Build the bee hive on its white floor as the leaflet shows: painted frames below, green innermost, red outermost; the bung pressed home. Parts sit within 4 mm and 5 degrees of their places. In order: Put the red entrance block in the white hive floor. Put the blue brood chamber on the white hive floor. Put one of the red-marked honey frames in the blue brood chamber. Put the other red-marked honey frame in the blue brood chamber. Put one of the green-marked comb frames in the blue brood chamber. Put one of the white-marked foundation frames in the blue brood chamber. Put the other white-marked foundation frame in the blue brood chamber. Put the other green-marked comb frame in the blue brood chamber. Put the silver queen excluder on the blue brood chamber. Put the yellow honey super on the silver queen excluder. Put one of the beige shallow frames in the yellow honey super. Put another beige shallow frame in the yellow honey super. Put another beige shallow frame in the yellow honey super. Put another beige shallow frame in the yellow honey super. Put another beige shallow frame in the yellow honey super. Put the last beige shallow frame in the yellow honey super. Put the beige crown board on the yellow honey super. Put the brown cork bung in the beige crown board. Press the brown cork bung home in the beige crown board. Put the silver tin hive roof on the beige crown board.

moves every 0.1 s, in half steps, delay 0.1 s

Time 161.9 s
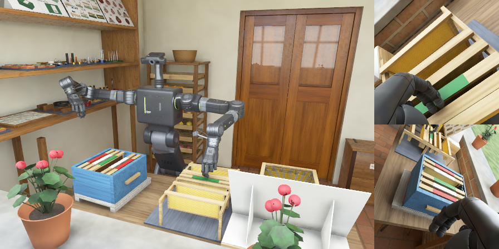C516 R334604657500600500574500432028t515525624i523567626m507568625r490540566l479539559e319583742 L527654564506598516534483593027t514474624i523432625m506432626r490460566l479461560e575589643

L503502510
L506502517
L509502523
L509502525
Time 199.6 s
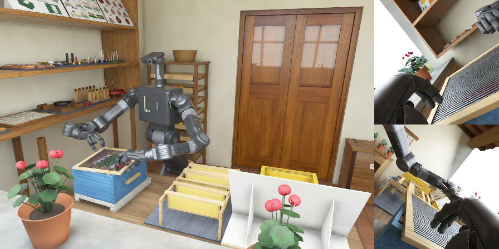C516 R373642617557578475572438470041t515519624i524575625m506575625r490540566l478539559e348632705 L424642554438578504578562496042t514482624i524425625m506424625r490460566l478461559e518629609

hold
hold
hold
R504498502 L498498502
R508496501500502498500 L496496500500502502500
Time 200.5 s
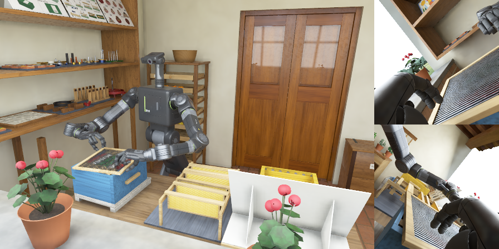C516 R376641617557578474571437468041t515519624i524575625m506575625r490540566l478539559e348634707 L422641553437578505578563495042t514482624i524425625m506424625r490460566l478461559e515628607

R518498514500516500500e494518539 L479498492500516500500t501499500
R518498516500516500500 L479498494498516500500
R518498514500514500500t501501500 L479498494498514500500
R518498514500514498500 L481498494500514500500
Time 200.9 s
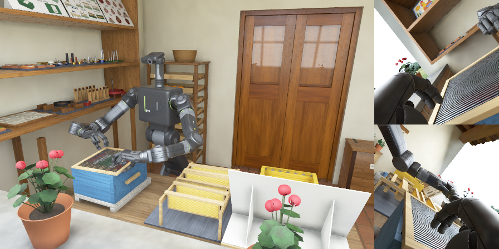C516 R379641619554578469567437461043t514518624i524575625m506575625r490540566l478539559e348638715 L418641551438578511577563487043t515483624i524425625m506424625r490460566l478461559e506626604

R513496511500512500500 L483496496500512500500
R509498509500508500500 L490496497500508500500t501498500
R501494508 L500492498
R493488511t500502500 L510486497500502500500
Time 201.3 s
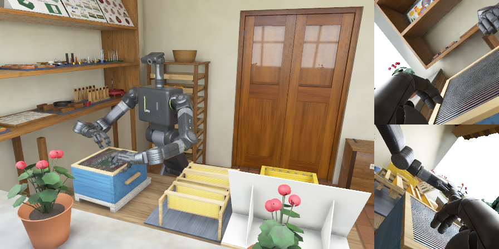C516 R381641620552578466565437456043t515518624i524575625m506575625r490540566l478539559e348639719 L416641550439578515575563482043t515483624i524425625m506424625r490460566l478461559e499623602

R487462509t500501500 L514462496
R487442508 L512442497e513474489
R491434505 L508434499t500501500
R494444505 L506446499
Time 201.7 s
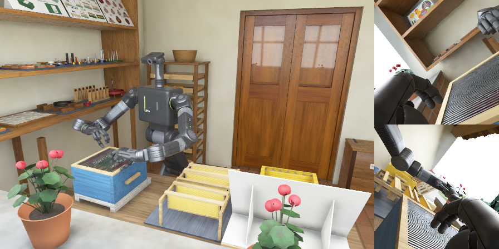C516 R379634621552578465564437456041t515519624i524575625m506575625r490540566l478539559e345636718 L418634549439578516575563481041t515481624i524425625m506424625r490460566l478461559e502619600

R498466504 L504464502
R498486504
hold
hold
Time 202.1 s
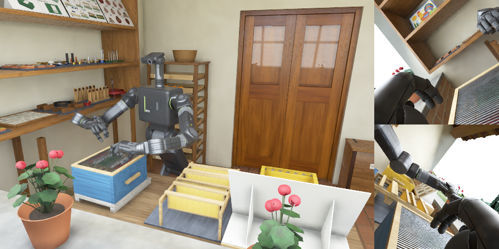C516 R379628622552578465564437456041t515519624i524575625m506575625r490540566l478539559e344635717 L418628549439578516575563481042t515482624i524425625m506424625r490460566l478461559e502617599

hold
B500503501
B499508502
B498514503
B497518503
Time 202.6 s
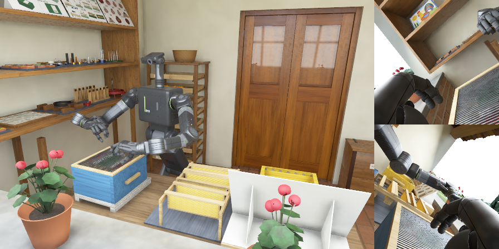C516 R380628621553578466564437456041t515519624i524575625m506575625r490540566l478539559e347635715 L420628548439578515576563481042t515482624i524425625m506424625r490460566l478461559e505617598

B496523504
B495527505
B495532507
B494535507
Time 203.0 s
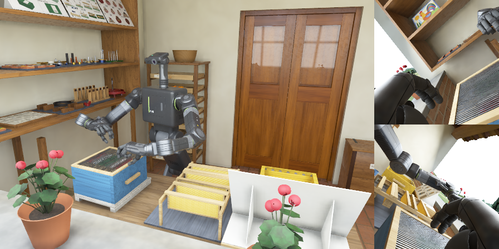C516 R391628615553578466565437457041t515519624i524575625m506575625r490540566l478539559e356635709 L432628543439578515576563482042t515482624i524425625m506424625r490460566l478461559e517617594

B493539508
B493543509
B492546510
L502498502 B491550510
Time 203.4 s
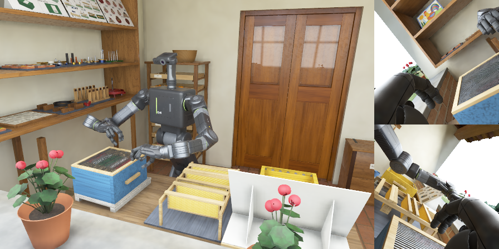C516 R408628606554578468566437459041t515519624i524575625m506575625r490540566l478539559e372635699 L451628535438578513576563484042t515482624i524425625m506424625r490460566l478461559e536617588

B491553510
B491556511
B490558512
B489561513
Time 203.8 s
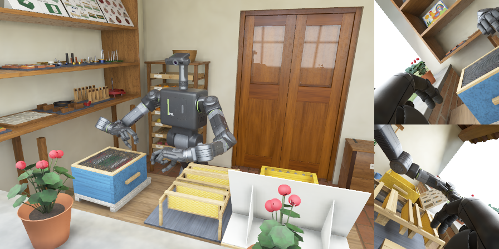C516 R432628595555578469567437461041t515519624i524575625m506575625r490540566l478539559e394635686 L477628525438578511577563487042t515482624i524425625m506424625r490460566l478461559e560618580

R502496502 B489563513
B489565513
B489566513
B488568514
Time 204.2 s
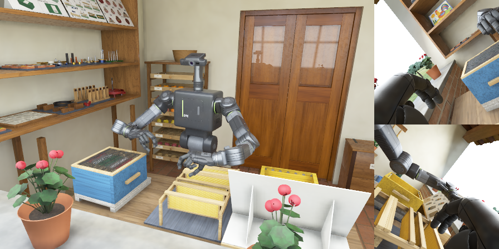C516 R461628582556578471569437464041t515519624i524575625m506575625r490540566l478539559e419635671 L508628514438578509577563490042t515482624i524425625m506424625r490460566l478461559e590618572

B488568514
B488569514
B488570514
B488569514
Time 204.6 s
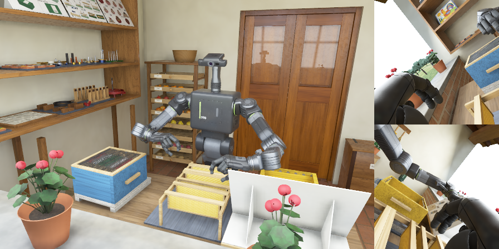C516 R492628570557578474570437466041t515519624i524575625m506575625r490540566l478539559e447635657 L542628504437578506577563493042t515482624i524425625m506424625r490460566l478461559e622618565

B488569514
B488568514
B488567514
B489566514
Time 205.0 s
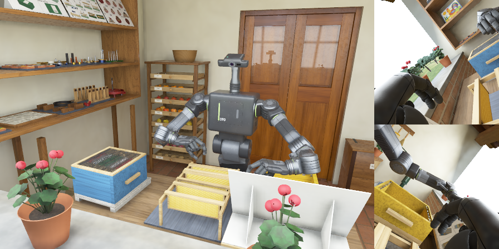C516 R524628559558578476572437469041t515519624i524575625m506575625r490540566l478539559e475635644 L577628495437578504577563496042t515482624i524425625m506424625r490460566l478461559e654618560

B489565513
B489563512
B489561512
B490558512
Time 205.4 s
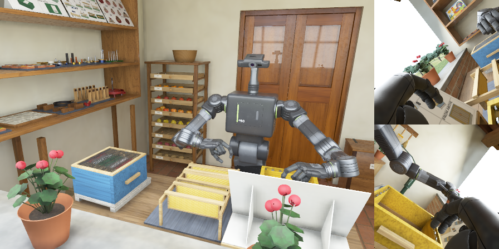C516 R555628549559578478573437472041t515519624i524575625m506575625r490540566l478539559e502635633 L609628487437578502578563499042t515482624i524425625m506424625r490460566l478461559e683618555

B491555511
B491552511
B492550510
B492547510
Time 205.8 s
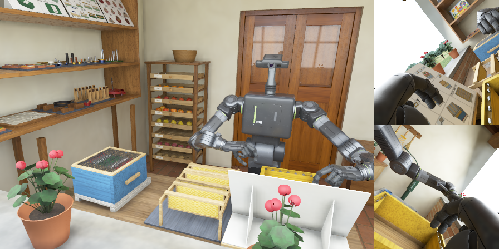C516 R580628543559578480574437474041t515519624i524575625m506575625r490540566l478539559e524635625 L637628483437578499578563501042t515482624i524425625m506424625r490460566l478461559e708618553

B493543508
B493539508
B495534507
B495531507
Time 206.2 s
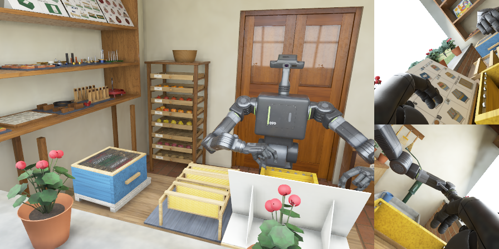C516 R601628538560578482574437476041t515519624i524575625m506575625r490540566l478539559e541635619 L659628479437577498577563503042t515482624i524425625m506424625r490460566l478461559e727618551

B496526505
B496522504
B497517503
B498513503
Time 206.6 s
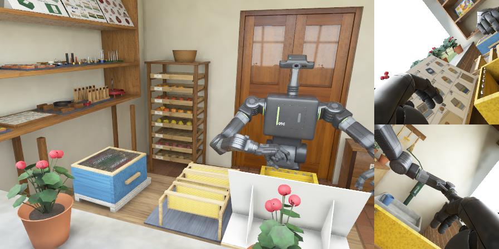C516 R612628535560578483575437477041t515519624i524575625m506575625r490540566l478539559e551635616 L672628477437578497577563504042t515482624i524425625m506424625r490460566l478461559e737618551

B499508502
hold
hold
hold
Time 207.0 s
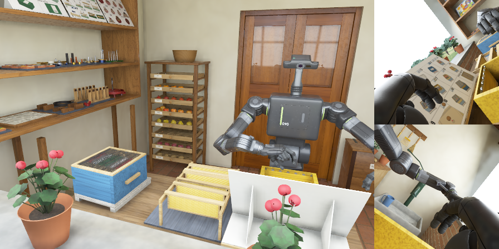C516 R616628535560578483575437478041t515519624i524575625m506575625r490540566l478539559e554635615 L675628477437578497577563505042t515482624i524425625m506424625r490460566l478461559e740618550

hold
hold
hold
hold
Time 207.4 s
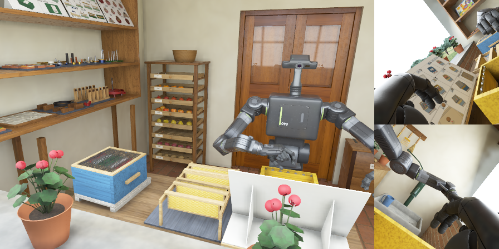C516 R615628535560578483575437478041t515519624i524575625m506575625r490540566l478539559e553635615 L675628477437578497577563505042t515482624i524425625m506424625r490460566l478461559e740618551

hold
hold
R494500505500500502500t500502500i500499500m500497500 L493498509500502496500t500498500i500502500m500502500
R491500509503500506500i500500501m500499500 L488500515499504492500i500501500m500501500
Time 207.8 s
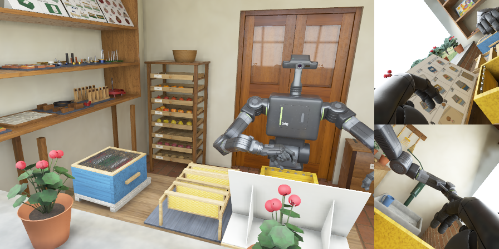C516 R615628535560578483575438478041t515519624i524575625m506575625r490540566l478539559e553634615 L675628477437578497578563504041t515482624i524425625m506425625r490460566l478461559e740618551

R483504514504502514500t500507499i500498500m500497499r500500499l501500499 L475502529496508486500t500493499i500503499m500502499r500500499l501500499
R478504519506502519500t499500500i500500501m500499500r500501500l501500501 L464504542496512480500t499500500i500501500m500499500r501500500l501500500
R470508521507502525500t500505499i500497499m500496499r500500499l501500500 L454506555495516474500t500496500i500503500m500502500r500500499
R466510524509502529500t500499501i500498500m500499501r500500501l500500501 L448510560494518468500t500501501i500501501m500501501r500500501
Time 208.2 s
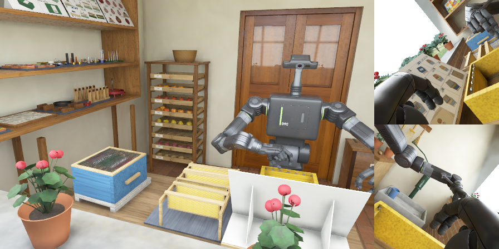C516 R611630537550585485581448475035t515523624i524574626m506572625r490541566l479539559e550631617 L669630484447585499585553497036t515478624i524427625m506426625r490460566l479461559e741618551

R464512524509502531500 L447510562494518468500t500497500i500501500m500501500r499500500
R465510526511502531500m500501500 L445510564494518466500t500501500m500501500r500500501
R465512526511502531500t500499500 L445510564496518468500m500501500
R467510526509502531500 L445510564496518468500
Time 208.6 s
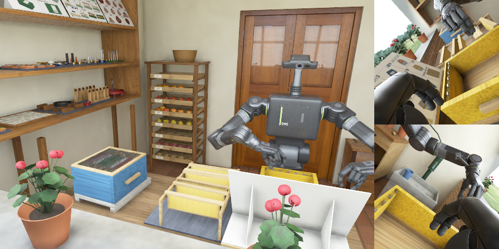C516 R604633542532594491590467470035t515522625i524572625m506571625r490540567l479539560e544625618 L659633496467594502593533485034t515477624i524428625m506428625r490460566l479461559e739616549

R464512524509502531500 L445510562494518468500e470480481
R466512524509504531500 L447512562494520466500
R468514524509504529500 L448514560494518468500
R472518521509502527500 L454518555495516472500
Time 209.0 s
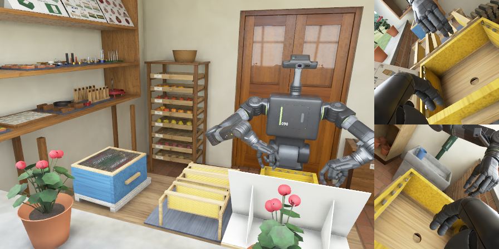C516 R596636546511599496594488467035t515522625i524572625m506572625r490540567l479539560e541620619 L650636507489599501596511473035t515478624i524428625m506428625r490460566l479461559e732613546

R478524517506500521500 L463524544496512480500
R485526512504500516500 L475526531498510486500
R493524509 L488524517499504492500
R498518504 L495516509500502496500
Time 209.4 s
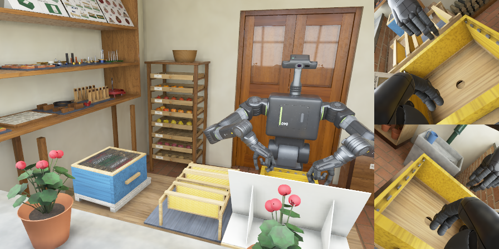C516 R592641549500600499594500466035t515522625i524572625m506572625r490540567l479539560e540619620 L644641514500600500594500466035t515478624i524428625m506428625r490460566l479461559e727613545

L500508504
hold
L502500502
hold
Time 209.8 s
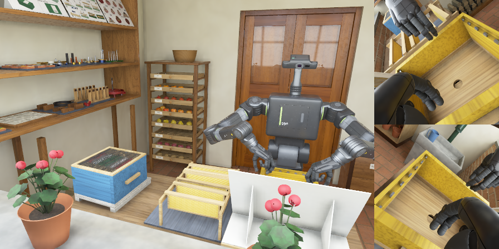C516 R592642549500600499594500466035t515522625i524572625m506572625r490540567l479539560e540620620 L644642514500600500594500466035t515478624i524428625m506428625r490460566l479461559e727613545

hold
hold
hold
R504498502 L506498499
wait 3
R502504502 L500504502
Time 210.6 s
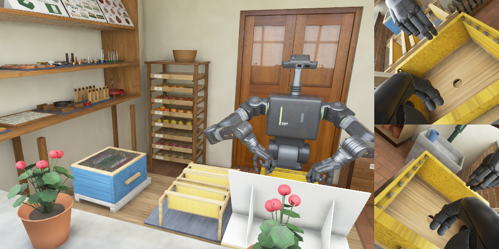C516 R593642549500600499594500466035t515522625i524572625m506572625r490540567l479539560e540620620 L645643513500600500594500466035t515478624i524428625m506428625r490460566l479461559e727613545

R502510502502500500500 L500510504
R502520502 L502518504
R502524500 L502522502
R502526502500500502500 L502526502
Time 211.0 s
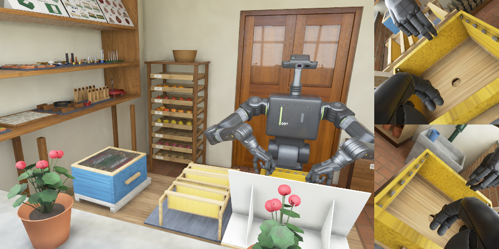C516 R593646549500600500594500466035t515522625i524572625m506572625r490540567l479539560e540621621 L645646514500600500594500466035t515478624i524428625m506428625r490460566l479461559e727615546

R502526502 L500526502
R500526502 L500526502
R500526502 L500524502
R500520502 L500520502
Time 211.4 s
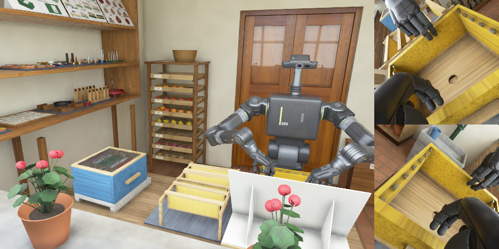C516 R593651549500600501594501466035t515522625i524572625m506572625r490540567l479539560e541623622 L645651514500600500594500466035t515478624i524428625m506428625r490460566l479461559e727617546

R502514502 L502516502
R502506502
L502502502
hold
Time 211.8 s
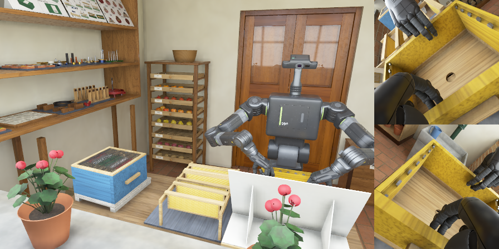C516 R593653549500600500594501466035t515522625i524572625m506572625r490540567l479539560e541624622 L645653514500600500594500466035t515478624i524428625m506428625r490460566l479461559e727618547

R500498502
hold
Rt500506500i500495500m500496500 Lt500495500i500505500m500505500
hold
Ri500494500m500496500 Li500505500m500505500
Rt500505500i500494500m500496500 Lt500496500i500505500m500505500
Rt500505500i500494500m500496500 Lt500496500i500505500m500505500
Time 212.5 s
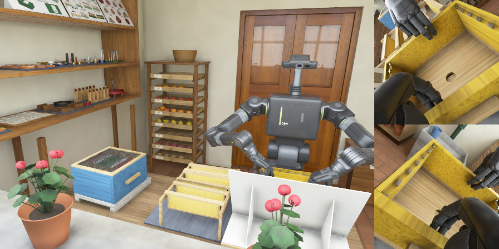C516 R593653549500600501594501466024t515527625i524566626m506567625r490540567l479539560e541624622 L645653514500600500594500466025t515473624i524434625m506433625r490460566l479461559e727618547

Ri500494500m500496500 Lt500496500i500505500m500505500
Rt500500499i500494500m500496501 Lt500496500i500505500m500505500
Rt500499500i500496500m500496501 Lt500496500i499500500m501500500
Ri500499499m500495500 L502498502t500498500i500499500m500499500
